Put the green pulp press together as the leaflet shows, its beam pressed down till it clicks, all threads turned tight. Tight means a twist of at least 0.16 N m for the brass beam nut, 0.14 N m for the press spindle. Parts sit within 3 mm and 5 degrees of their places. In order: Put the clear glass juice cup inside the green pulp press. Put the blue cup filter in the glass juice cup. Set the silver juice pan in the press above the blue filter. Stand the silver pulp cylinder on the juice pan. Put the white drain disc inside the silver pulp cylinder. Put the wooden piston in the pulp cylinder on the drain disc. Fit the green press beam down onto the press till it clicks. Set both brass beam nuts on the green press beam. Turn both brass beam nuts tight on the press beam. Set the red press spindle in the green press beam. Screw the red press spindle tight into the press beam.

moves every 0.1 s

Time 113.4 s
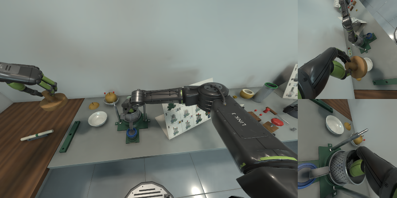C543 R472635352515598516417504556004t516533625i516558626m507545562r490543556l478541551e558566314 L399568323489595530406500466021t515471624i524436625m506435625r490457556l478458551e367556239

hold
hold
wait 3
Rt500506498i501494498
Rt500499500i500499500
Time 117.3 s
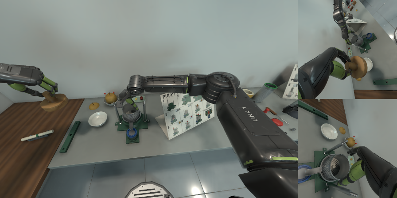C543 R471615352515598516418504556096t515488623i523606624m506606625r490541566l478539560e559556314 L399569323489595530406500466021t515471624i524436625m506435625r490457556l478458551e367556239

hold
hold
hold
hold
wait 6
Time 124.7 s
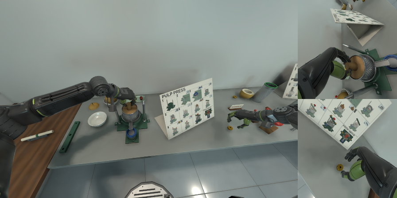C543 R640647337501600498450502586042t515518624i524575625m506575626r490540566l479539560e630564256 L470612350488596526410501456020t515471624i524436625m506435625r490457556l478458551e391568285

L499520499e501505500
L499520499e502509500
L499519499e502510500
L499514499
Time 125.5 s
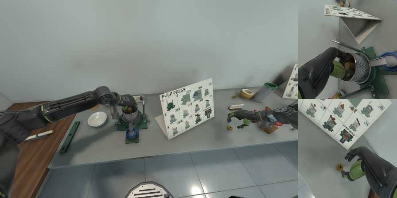C543 R640647337501600498450502586042t515518624i524575625m506575626r490540566l479539560e630564256 L470623351488596526410501456020t515471624i524436625m506435625r490457556l478458551e392573285

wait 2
L499500499t501491498i499505499m500504499
Lt499500500i500501500m500501500
Lt500502500i500498500m500498500
Lt500503500i500496500m500496500
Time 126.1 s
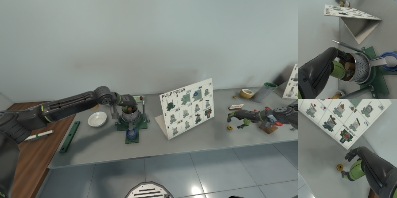C543 R640647337501600498450502586042t515518624i524575625m506575626r490540566l479539560e630564256 L470623351488596526410501456023t514473625i524435626m506434625r490457556l478458551e392573285

hold
Li500498500
Lt500501500r500501502l500501501
hold
L500493498l500501501
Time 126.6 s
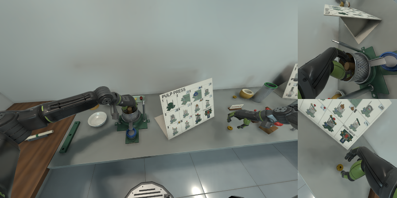C543 R640647337501600498450502586042t515518624i524575625m506575626r490540566l479539560e630564256 L470624351488596526410501456029t514475625i524431625m506431625r490458557l478459552e392573285

L500483498r500500502l500500501
L499477499t501500500r500500503l500500501
L498475500r500501504l501501505
L499481499r500500504l501501504
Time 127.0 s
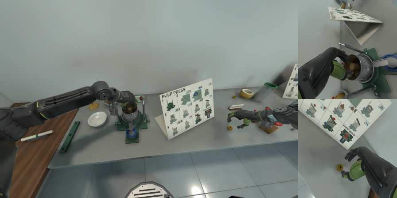C543 R640647337501600498450502586042t515518624i524575625m506575626r490540566l479539560e630564256 L470615350488596526410501456029t515475625i524431625m506431625r490458560l478459554e391570285

L499491499r500500502
Lr500500502l500500502
Lr500500502
Ll500500502
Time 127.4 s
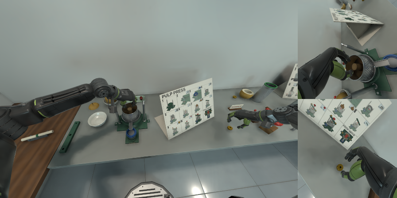C543 R640647337501600498450502586042t515518624i524575625m506575626r490540566l479539560e630564256 L470613350488596526410501456029t515475625i524431625m506431625r490458564l478460558e391569285

L499493499t500511500i500489500m500490500r500501501
L499482499r500501501
L495470498m500492500l501501501
L489461496500501500500r500501501
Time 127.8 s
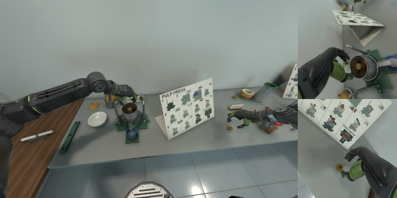C543 R640647337501600498450502586042t515518624i524575625m506575626r490540566l479539560e630564256 L469604350488596526410501456049t515485625i524421625m506421625r490459565l479461559e391566285

L478461493499502500500
L465470490499504500500e481485482
L456483488499505500500
L451494487499505500500
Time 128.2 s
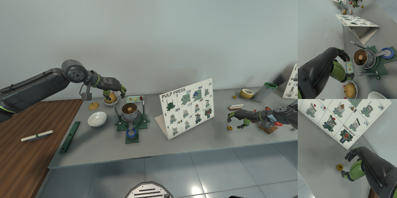C543 R640647337501600498450502586042t515518624i524575625m506575626r490540566l479539560e630564256 L453594346490596526408500462050t515486625i524421625m506421625r490460566l479461560e383560277

L451503486499505500500
L451507487499505500500
L451509487499505500500
L451510487499505500500
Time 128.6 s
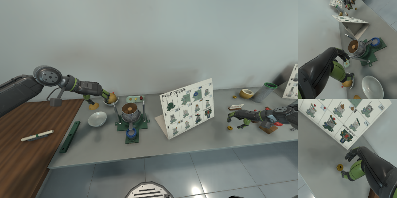C543 R640647337501600498450502586042t515518624i524575625m506575626r490540566l479539560e630565256 L432597341492596525405500469050t515486625i524421625m506421625r490460566l479461560e374563263

L452510487499505500500
L451510487498505500500
L451510487498505500500e492498479
L452510487499505500500
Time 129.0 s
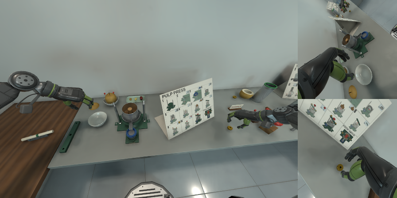C543 R640647337501600498450502586042t515518624i524575625m506575626r490540566l479539560e630565256 L411602336494597524403500477050t515486625i524421625m506421625r490460566l479461560e369564252

L452510487500505500500
L452512486499506500500
L453515487499505500500
L455520488499505500500
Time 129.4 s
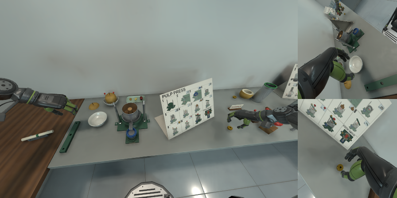C543 R640647337501600498450502586042t515518624i524575625m506575626r490540566l479539560e630565256 L391608330497597523401501484050t515486625i524421625m506421625r490460566l479461560e367564245

L459526489499504500500
L464532490499504501500
L470538492499503501500
L478543494500502500500
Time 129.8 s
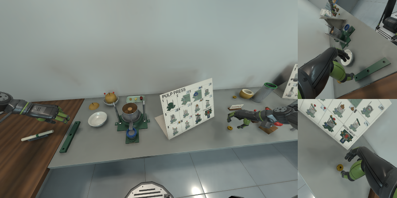C543 R640647337501600498450502586042t515518624i524575625m506575626r490540566l479539560e630565256 L376624327499598522401501490050t515486625i524421625m506421625r490460566l479461560e368568245

L486545495500502500500e503509509
L492546497e504510511
L496538499e505514508
L500529498e504513506
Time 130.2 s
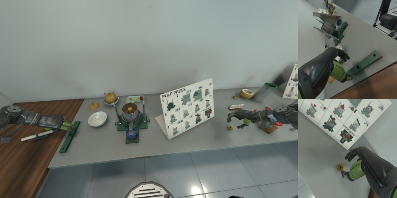C543 R640647337501600498450502586042t515518624i524575625m506575626r490540566l479539560e630565256 L373642326499598522400501491050t515486625i524421625m506421625r490460566l479461560e369573249

L500517499
L500507499
hold
L500499499
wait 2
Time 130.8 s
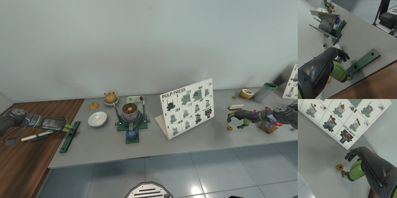C543 R640647337501600498450502586042t515518624i524575625m506575626r490540566l479539560e630565256 L373646326499598522400501491050t515486625i524421625m506421625r490460566l479461560e370575250

hold
hold
L501499500
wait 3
R500507498 L500507499
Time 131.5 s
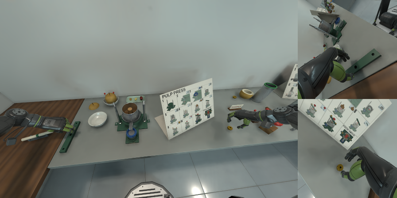C543 R640647337501600498450502586042t515518624i524575625m506575626r490540566l479539560e630565256 L374646326499598522400501491050t515486625i524421625m506421625r490460566l479461560e370575250

R500515498 L500515499
R500519499500501500500 L500519499
R500519499 L500518499
R500517499 L500516499
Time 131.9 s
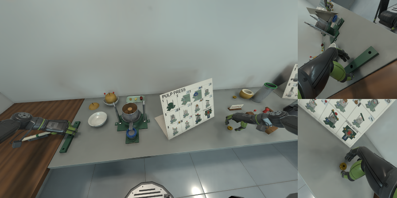C543 R640655336501600498450502587042t515518624i524575625m506575626r490540566l479539560e629567259 L374653326499598522400501491050t515486625i524421625m506421625r490460566l479461560e372579252

R500513499 L500513499
R499506499
R500501498 L500501499
hold
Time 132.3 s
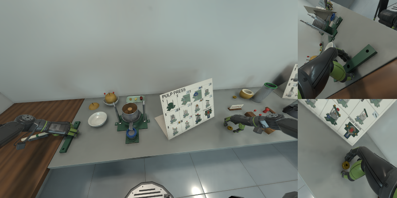C543 R640659336501600498450502587042t515518624i524575625m506575626r490540566l479539560e628569261 L374657327499598522400501491050t515486625i524421625m506421625r490460566l479461560e373581253

Rt500505500i500495500m500494500 Lt500494500i500505500m500505500
hold
Rt500505500i500495500m500494500 Lt500494500i500505500m500505500
Rt500504500i500495500m500494500 Lt500495500i500505500m500505500
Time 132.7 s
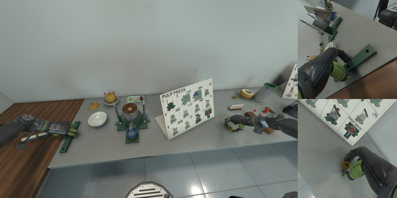C543 R640659336501600498450502587032t515523624i524570625m506569626r490540566l479539560e628569261 L374657327499598522400501491040t515481625i524425625m506426625r490460566l479461560e373581253

Ri500495500m500494500 Lt500496500i500505500m500505500
Rt499503500i500495500m500494499 Lt500495500i500505500m500505500
Rt499499500i500495500m500499499 Lt500495500i500505500m500505500
Ri500495500 Lt500500499i500505500m500505500
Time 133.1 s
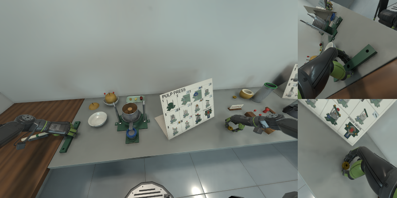C543 R640659336501600498450502587026t515524624i524565625m506565626r490540566l479539560e628569261 L374657327499598522400501491030t515477625i524431626m506432626r490460566l479461560e373581253

Ri500497500 L500500499i500506500m500501500
Rt501507499i500499499m500497499l500500499 Lt500493499i500502500m500503499
Rt501511498i499498499m500495499r500500497l500500497 Lt501481496i499506498m500507497r500500498l500500498
Rt501509498i499499499m500496499l501500497 Lt502471492i498511496m500512495r500500497
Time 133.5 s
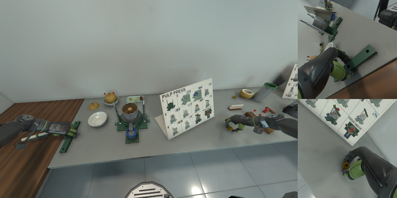C543 R640659336501600498450502587024t515525624i524563625m506565625r490540565l479539559e628569261 L374657327499598522400501491028t515476624i524433626m506433626r490460565l479461559e372581253

Ri499497499r500500497 Lt503469489i498514495m499514494r500500497l501500497
Rt501509498i500496498m500495498r500500497l501501498 Lt503470490m499514494r500500497
Rt501510498i500495499l500500498 Lr500500497l501499497
Rm500494498r500500497l500500498 Lr500500497
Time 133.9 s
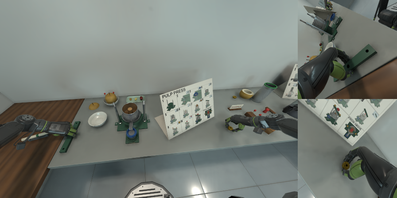C543 R640659336501600498450502587024t516525624i524563625m507564625r490540561l479540555e628569261 L374657327499598522400501491026t515475624i523434625m506433625r490460561l479461556e373581253

Rt500510498r500500497l500500498 Lr500500497l500500498
Rl500501498 Lr500499497l500500498
Rt500511498r500501497l500501498
R500499500m499494498l500501498
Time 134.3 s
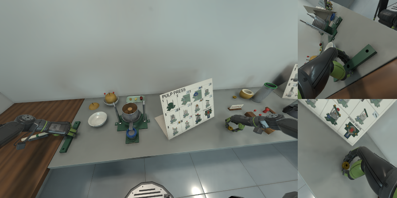C543 R640659336501600498450502587023t515525624i524563625m507564625r491541558l479540553e628569261 L374657327499598522400501491026t515475624i523434625m506433625r491459558l479460553e373581253

Lr499499498l500499499
R500499500t500512497i499495498r499501499l500501499
hold
Rr499501499 Lr500498499l500499499
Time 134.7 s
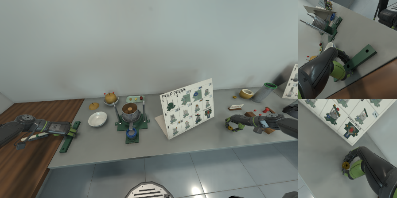C543 R640659337501600498450502587023t515526624i524563625m506564625r490542557l478541551e628569261 L374657327499598522400501491026t515475624i523434625m506433625r490459557l478459552e373581253

Rm500493498r500502499
R497493499500499500500t500513497i499494499 L500493499
R491484498500497500500m500493497 L500481499
R481475496501494500500 L500466500
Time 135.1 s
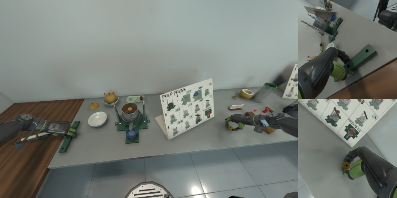C543 R638656336501600498448502586023t515526624i524563625m506564625r490543556l478542551e629568259 L374654326499598522400501491026t515475624i523433625m506433625r490457556l478458551e372579252

R469470494501491500500m500492497 L503453500501499500500
R460468493500489500500 L508447501501497500500e491476486
R456470493500488500500 L514447502500494500500
R455471493500487500500 L522451505500490500500
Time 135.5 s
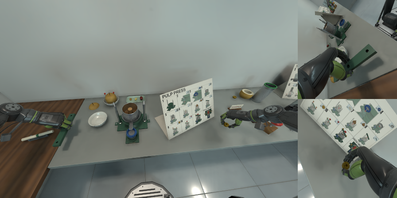C543 R622643335502600499436502577023t515526624i524563625m506564625r490543556l478542551e632563251 L377633327497597522401500486026t515475624i523433625m506433625r490457556l478458551e368570246

R455472493500486500500 L529455508500487500500
R455472493500486501500 L534460509500485499500
R455472493500487501500 L538465509500483499500
R455472493500487500500 L541471509500482500500
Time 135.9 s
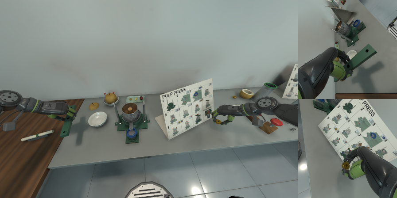C543 R602631332502600499421502562023t515526624i524563625m506564625r490543556l478542551e632561248 L391616331492598521406500465026t515475624i523433625m506433625r490457556l478458551e367565241

R455472493501487500500 L541477509500481500500
R455472493501486501500 L540480510501481499500
R454472493500486501500 L540481510501481499500
R454472493500487500500 L539482509500481499500e504495519
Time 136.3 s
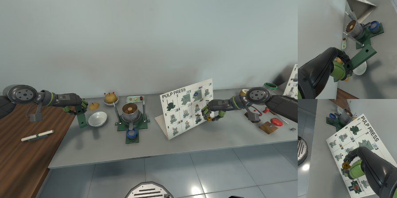C543 R582619330502600501410501545023t515526624i524563625m506564625r490543556l478542551e631561252 L409608335486597518420500440026t515475624i523433625m506433625r490457556l478458551e367564244

R454473493500487500500 L539482510500481499500
R456473493500487500500 L538482509500481499500
R457473493500487500500 L538483509500481499500
R463476493500489500500 L538482510500481500500
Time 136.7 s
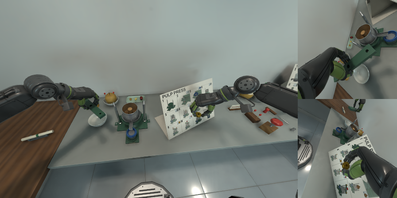C543 R562607328502600501404502526023t515526624i524563625m506564625r490543556l478542551e629560262 L425601340482597514440500420026t515475624i523433625m506433625r490457556l478458551e371563256

R472482495500492500500 L539482509500481500500
R483489497500495501500 L539482509501481500500
R493495497 L539482509501481500500
R499498498e500501501 L540483509500481499500e533487544
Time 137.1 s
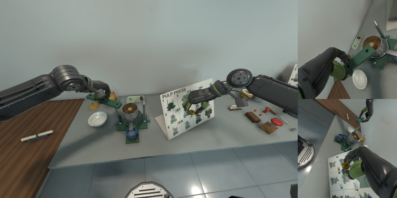C543 R554603326502600501402502518023t515526624i524563625m506564625r490543556l478542551e626559267 L440595343479597509462501407026t515475624i523433625m506433625r490457556l478458551e381560274

L541483510500481499500e538485542
L541486511500481500500
L541491510500481500500
L539498509501483500500
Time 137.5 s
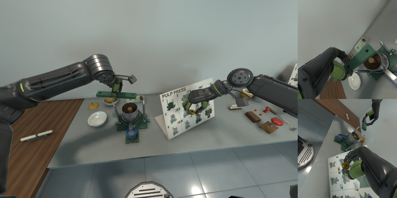C543 R554602326501600501402501518023t515526624i524563625m506564625r490543556l478542551e626560267 L458588348478598503490501400026t515475624i523433625m506433625r490457556l478458551e399554291

Re500487500 L535513508500485500500e524500516
L524522506500489500500e532507517
L511522502
L502517499500498500500
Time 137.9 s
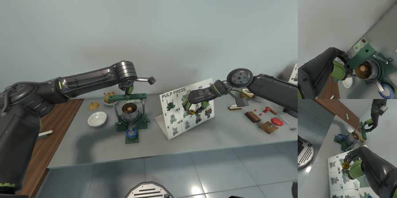C543 R554602326501600501402501518023t515526624i524563625m506564625r490543556l478542551e626557267 L471597351478597499510501401026t515475625i523433625m506433625r490457556l478458551e412557299

L498507498
hold
L499498499
hold
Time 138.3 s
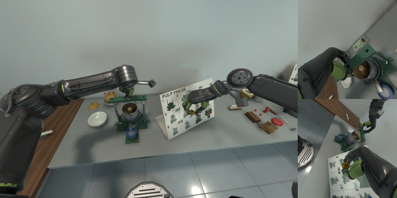C543 R554602326501600501402501518023t515526624i524563625m506564625r490543556l478542551e626557267 L471599351478598499511501401026t515475625i523433625m506433625r490457556l478458551e412558299

hold
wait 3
L499498498
hold
L498498498
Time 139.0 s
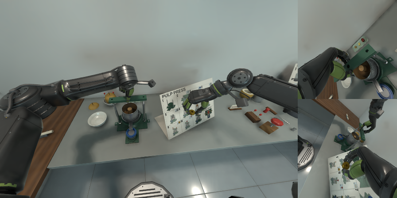C543 R554602326501600501402501518023t515526624i524563625m506564625r490543556l478542551e626557267 L471599351478598499511501401026t515475625i523433625m506433625r490457556l478458551e412558299

R498498498
hold
hold
R499499499 L499502499499501499500
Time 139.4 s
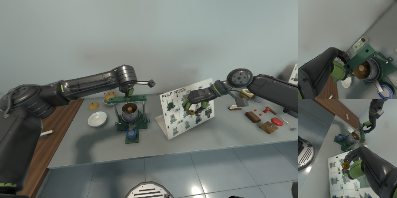C543 R554602326501600501402501518023t515526624i524563625m506564625r490543556l478542551e626557267 L470599351478598499511501401026t515475625i523433625m506433625r490457556l478458551e412559299

L499507499498502499500
L499509499
L499508499
L499510499
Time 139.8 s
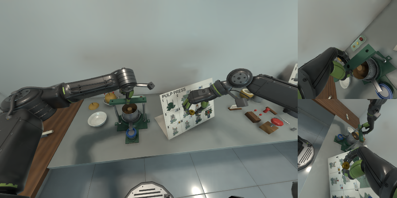C543 R554602326501600501402501518023t515526624i524563625m506564625r490543556l478542551e626557267 L470603351479598497509499400026t515475625i523433625m506433625r490457556l478458551e411561298

L500512498
L500511498
L499507499
L499503499
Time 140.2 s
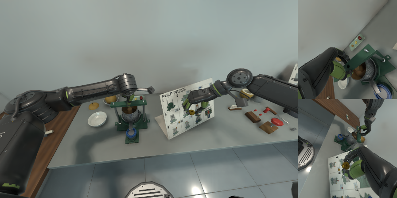C543 R554602326501600501402501518023t515526624i524563625m506564625r490543556l478542551e626557267 L471609351479598497509499400026t515475625i523433625m506433625r490457556l478458551e411564298

hold
hold
Lt501471490m500513495
hold
hold
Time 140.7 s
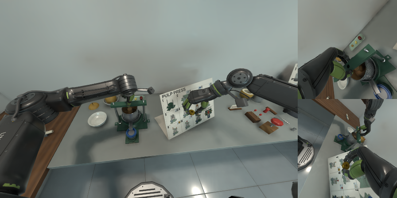C543 R554602326501600501402501518023t515526624i524563625m506564625r490543556l478542551e626557267 L471609351479598497509499400026t515475624i523433625m506433625r490457556l478458551e411564298

Lt504458480i498521492m499520491
L499499499t507449471i497527489m499525487
L499501499t507448470m499526487
L499504499t507448469i495528488m501527486
